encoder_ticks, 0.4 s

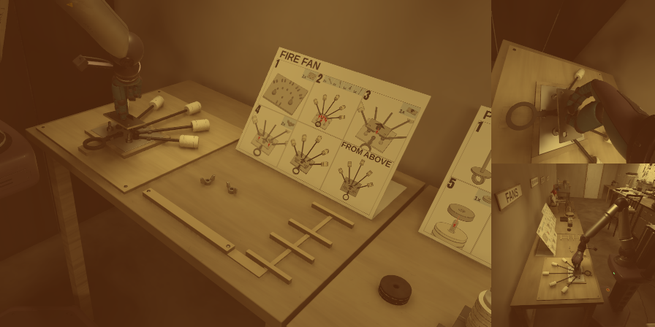R joints 58 28 51 122 26 29 -93, 429 17 88, -1 -1 -100, 53 85 -2, 13, tips 15 31 124, 24 60 125, 6 59 125, -10 43 56, -22 42 51. Torso joints 666. Base. Camera -189 -896 612, 67 52 -53, 65 -76 7
2712,2369,2628,3440,2348,2378,987,13,15,31,124,24,60,125,6,59,125,-10,43,56,-22,42,51,666,0,0,2048

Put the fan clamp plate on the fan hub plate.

2703,2399,2627,3449,2342,2347,971,1,16,48,118,22,50,121,6,50,121,-10,43,56,-22,42,51,666,0,0,2048
